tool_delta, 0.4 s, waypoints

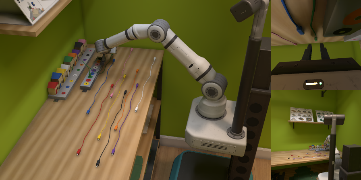R -165 1035 1912, 15 57 81, -98 0 18, 25. Base. Camera 1080, -1 57 82, 100 1 0

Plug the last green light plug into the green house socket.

R498500512500500500493
